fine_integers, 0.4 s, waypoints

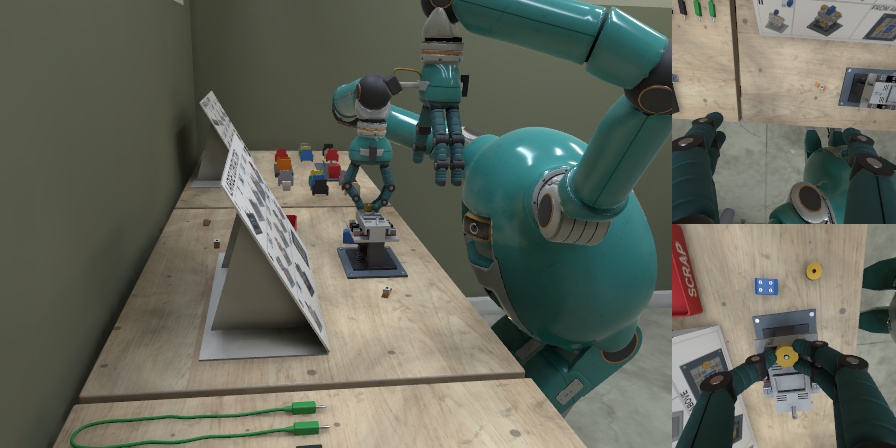R 403 -1 120, 0 -1 -100, -100 8 0, 16, tips 0 -16 145, 12 17 146, -12 17 146. L 375 315 275, 0 0 -100, 0 -100 0, 126, tips 0 75 145, 12 -74 147, -12 -74 147. Base. Camera 639 1083 443, -15 -94 -32, -99 14 3
40327,-55,12043,21276,-23068,155,1588,0,-1598,14523,1152,1692,14597,-1151,1708,14564,37450,31507,27462,-31393,-23,-3,12610,0,7515,14544,1152,-7407,14654,-1151,-7407,14654,0,0,0

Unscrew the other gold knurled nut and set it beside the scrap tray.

40253,248,12036,28933,-12052,45,76,0,13,13815,1152,564,14184,-1152,746,14270,37441,31543,27491,-31396,-18,-10,12610,0,7515,14544,1151,-7407,14654,-1151,-7407,14654,-1,-6,-2
